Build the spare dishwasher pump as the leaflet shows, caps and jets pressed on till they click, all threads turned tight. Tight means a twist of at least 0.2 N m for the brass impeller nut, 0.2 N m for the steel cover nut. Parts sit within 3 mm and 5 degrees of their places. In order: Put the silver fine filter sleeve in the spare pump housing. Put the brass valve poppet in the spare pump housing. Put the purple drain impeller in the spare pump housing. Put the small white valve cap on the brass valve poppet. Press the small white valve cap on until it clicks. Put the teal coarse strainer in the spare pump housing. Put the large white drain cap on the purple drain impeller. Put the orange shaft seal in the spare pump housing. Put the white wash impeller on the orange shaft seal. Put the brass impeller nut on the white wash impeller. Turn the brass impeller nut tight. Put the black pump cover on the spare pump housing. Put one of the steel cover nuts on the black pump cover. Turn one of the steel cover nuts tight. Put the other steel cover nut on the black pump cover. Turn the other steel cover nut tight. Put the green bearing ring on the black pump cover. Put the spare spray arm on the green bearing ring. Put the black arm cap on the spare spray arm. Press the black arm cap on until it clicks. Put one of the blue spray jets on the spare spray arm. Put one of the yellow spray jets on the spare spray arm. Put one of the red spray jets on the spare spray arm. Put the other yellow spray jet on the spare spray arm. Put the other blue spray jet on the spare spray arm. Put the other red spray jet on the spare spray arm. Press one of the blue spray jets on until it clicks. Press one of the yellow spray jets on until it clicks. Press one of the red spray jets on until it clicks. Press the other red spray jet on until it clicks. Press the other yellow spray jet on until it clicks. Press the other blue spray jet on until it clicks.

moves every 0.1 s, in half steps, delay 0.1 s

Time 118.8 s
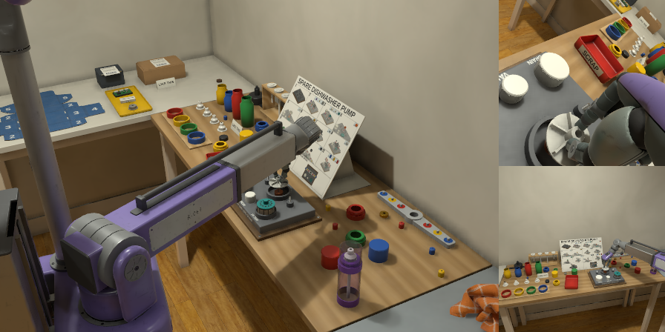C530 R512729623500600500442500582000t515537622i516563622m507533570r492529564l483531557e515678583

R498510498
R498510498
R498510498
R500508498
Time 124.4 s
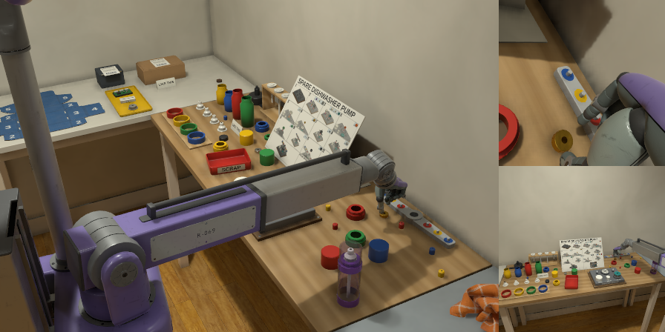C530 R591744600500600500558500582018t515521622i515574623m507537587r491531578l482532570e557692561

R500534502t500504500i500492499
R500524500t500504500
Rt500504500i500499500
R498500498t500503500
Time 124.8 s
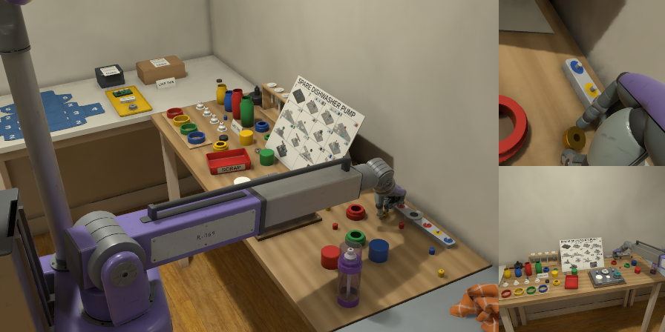C530 R591751601500600500558500582011t515525622i515566622m507537587r491531578l482532570e557697562

Rt500503500
Rt500504500i500499500
Rt500504500
Rt500504500
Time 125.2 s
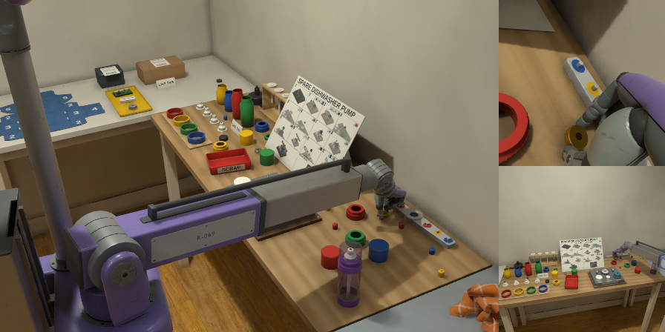C530 R591751601500600500558500582008t515529622i515567623m507537587r491531578l482532570e557697562

Rt500501500i500501500
Rt500505498i501496499m500499498r500500497l500500499
Rt501509497i502490498m500498496r500499496l501499496
Rt501509497m500498496r500499496l502499496
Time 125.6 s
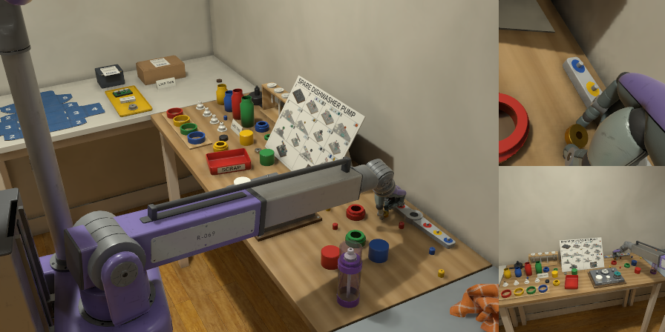C530 R591751601500600500558500582005t515531621i516567622m507536585r491531577l482532568e557697562

Rm500498496r500499496l502500496
Rm500498496r500499496l502500496
Rm500498496r500499496l501499496
Rm500499496r500499496l501499496
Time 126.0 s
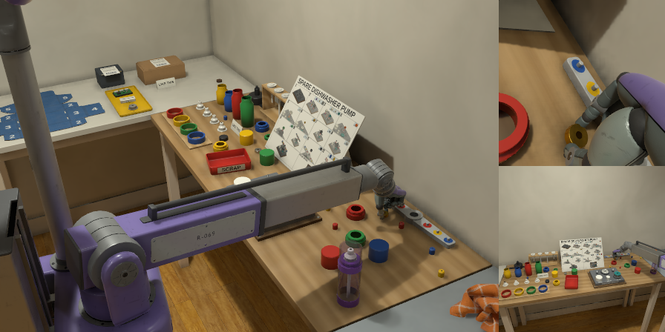C530 R591751601500600500558500582003t515531621i516566622m507533580r492530572l484531563e557697562

R498496498m500499496r500499496l500499496
Rm500499496r500499496
Rm500499496r500499496l500500498
R498496498m500499496r500500496l500501498
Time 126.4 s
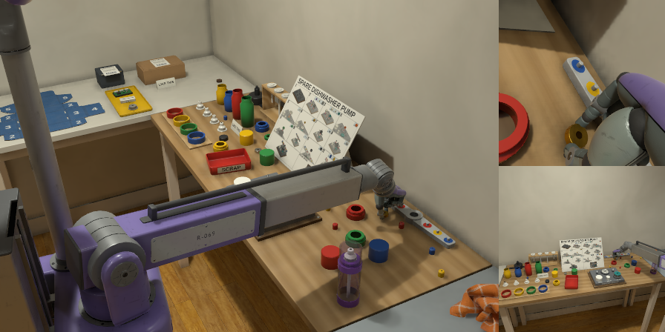C530 R591751601500600500558500582003t515531621i516566622m507532575r492528568l483530559e557697562

hold
Rm500500497r500500496
R498492498t502510497i501490498
R496470499t502512496i501488498m500501498r500500497
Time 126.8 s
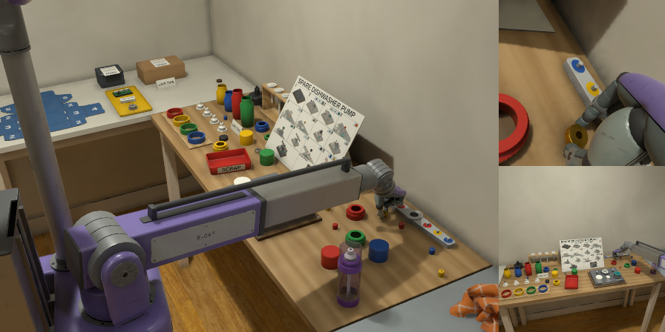C530 R591751601500600500558500582003t515531621i516566622m507532571r492528565l483531557e557697562

R490446500502498500500
R470436505502484500500i501487497
R448442511500470500500t502513496i502486497m500500499
R428454518500458500500
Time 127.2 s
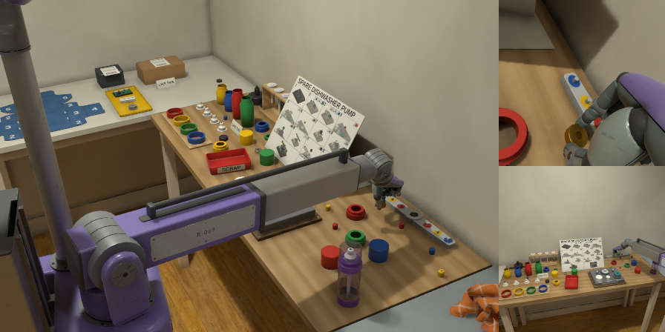C530 R586740602500600500549500587003t516531621i516566623m507532570r492528565l483531556e554688561

R413462523500454500500
R404472525500452500500
R402478525500452500500
R400482526502450500500
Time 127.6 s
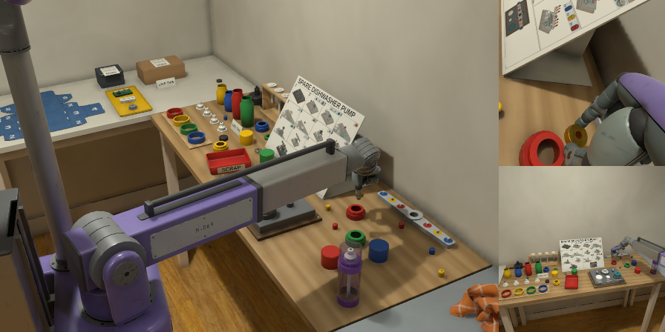C530 R567734607501600500518500598003t516531621i516566623m507532570r492528565l483531556e545682564

R400484526502450502500
R400484524500450502500
R400482526500450502500
R400482526500450500500
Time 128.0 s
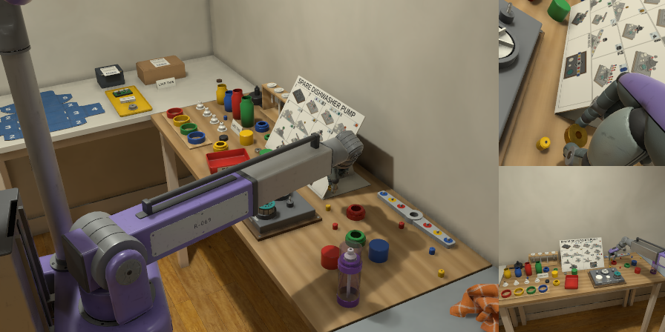C530 R547731613501600500484500599003t516531621i516566623m507532570r492529565l483531556e536680569

R402484525500452502500
R402484525500452502500
R402484525500452502500
R400488524500452500500
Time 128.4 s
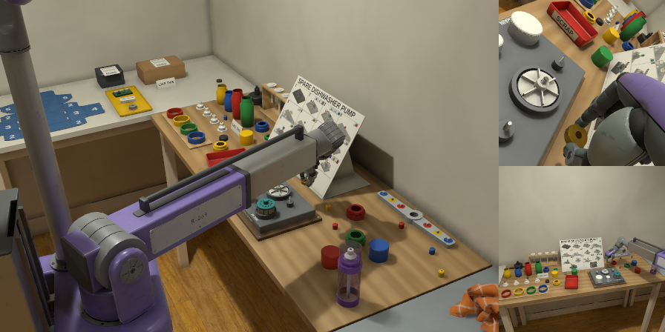C530 R528728618501600500452500588003t516531621i516566623m507532570r492529565l483531556e526677577

R404492525502454500500
R426500520502464502500
R452510512500476502500
R474510504
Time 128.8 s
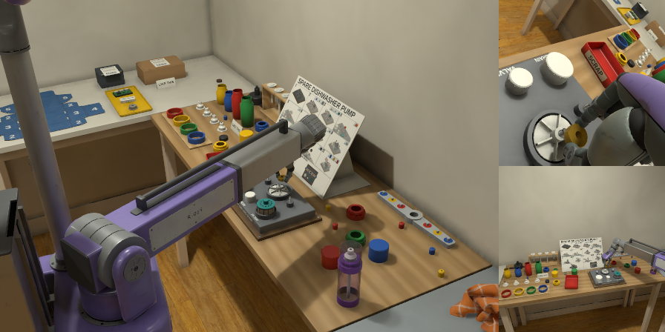C530 R512729623501600501431500572002t516531621i516566623m507532570r492529565l483531556e518677585

hold
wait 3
R500498498
R500500498500500502500
R502504498
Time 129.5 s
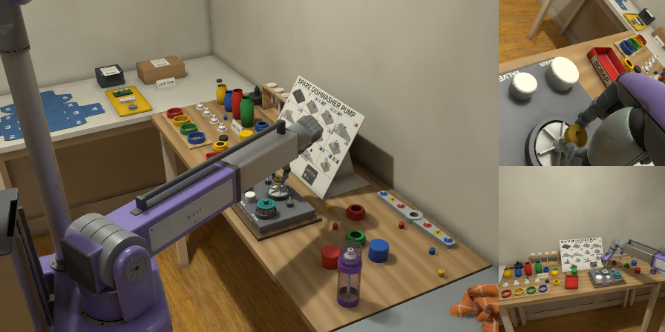C530 R511729623500600501430500572002t516531621i516566623m507532570r492529565l483531556e517678586

R502504498
R500504498
R498504498
R498504498
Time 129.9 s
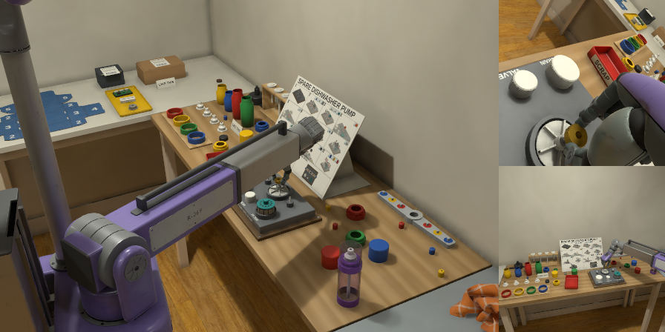C530 R512731623500600500430499572002t516531621i516566623m507532570r492529565l483531556e518680586

R498504498
R498504498
R500504498
R500504498
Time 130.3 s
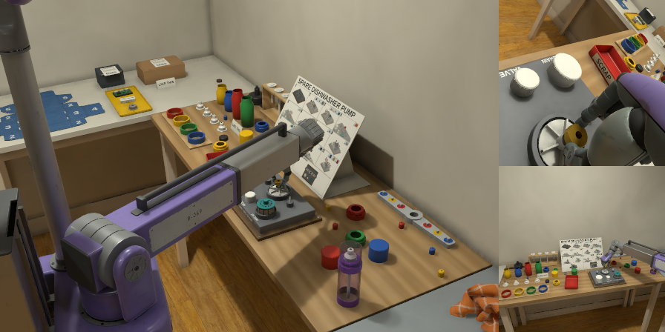C530 R512732623500600500430499572002t516531621i516566623m507532570r492529565l483531556e518681586

hold
hold
R500498498500520500500t503514495i501485496
R498500498500546500500t502516495i501483496
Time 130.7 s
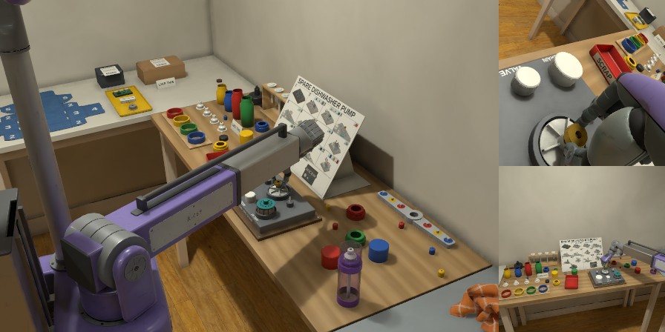C530 R512733623500600501431499572002t516531621i516566623m507532570r492529565l483531556e517681585

R499500496500576500500
R499500496500596500500
R498500498500606500500
R498500498500610500500
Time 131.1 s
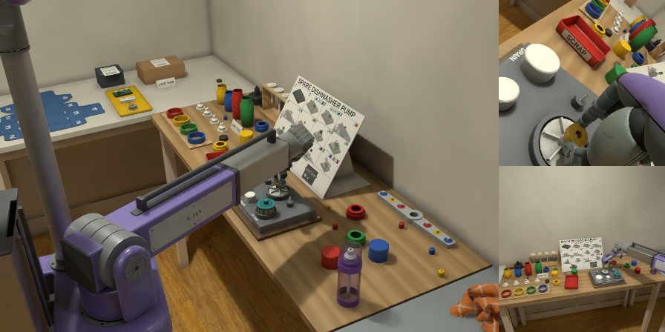C530 R512733623499600500479500598002t517532622i515566623m507532569r492528565l483531556e503681576

R498500498500612498500
R498500498500612498500
R498500498500610498500
R498500500500612498500
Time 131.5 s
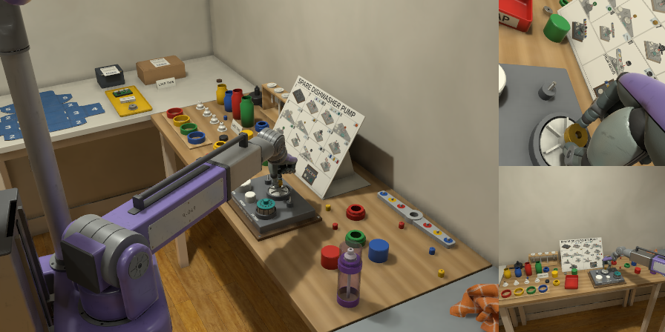C530 R511733623499600501554500584002t517532622i515566623m507532570r492528565l483531556e485681577

R498500500500612498500
R498500500500612498500
R500500498498612500500
R500500498498612500500
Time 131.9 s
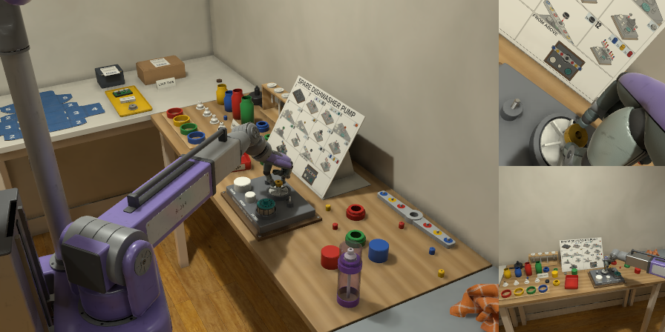C530 R511733623499600502597500523002t516532622i515566623m507532570r492528565l483531556e474681591

R500500500498612500500
R500500500498612500500
R500500500498612502500
R500500500498606502500t502513496i502488497
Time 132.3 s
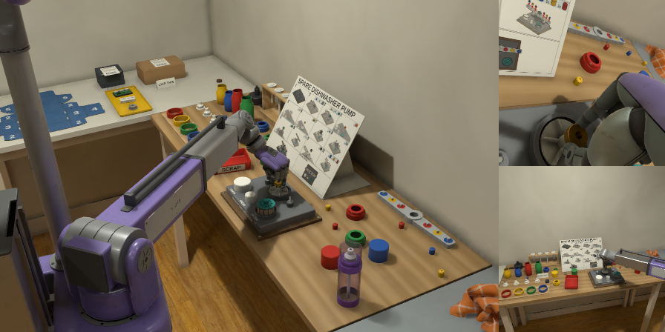C530 R511733623501600503585500448002t516531622i515565623m507532570r492528565l483531556e477681612

R500500500498588502500t501504499i501496500r500500499
R500500498498564502500t501500500i500501500r500500501l501500500
R500502498497516503500t501499500r500500501l501500500
R502504498497472503500t501499500i500501500r500500499l499500500
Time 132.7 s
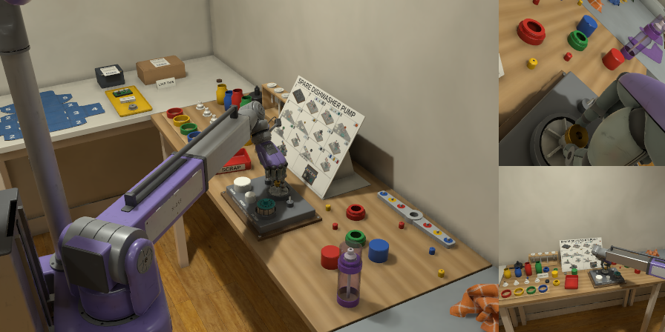C530 R511733623502600501546501411005t515530622i516567623m507532570r492528565l483531556e484681622

R501502496498430502500i500501500r500500499l499500500
R499500496500406500500t500497500i500503500
R497498495500396500500t500494499i500505500m500500504r500500503l500500502
R498498498500394498500t499494499i500504500m500501507r500499505l500500508
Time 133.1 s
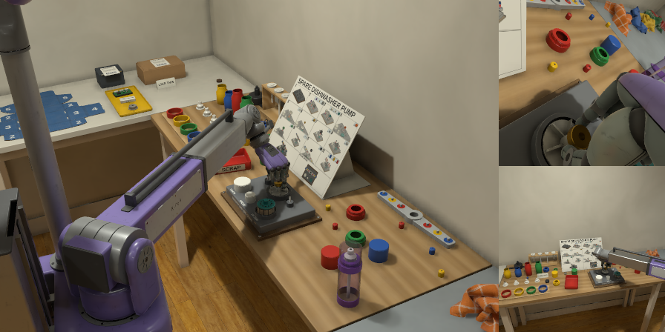C530 R511734623500600500583501445008t516527622i515569623m507532570r492528565l482531556e476682609

R500498498500394498500t499496500m500502512r499502509l500501510
R498496498500394498500t499499500l500501510
R498496498502394500500t499501500m500501505r499501504
R498498498502392500500m499501503r500501503l500500504
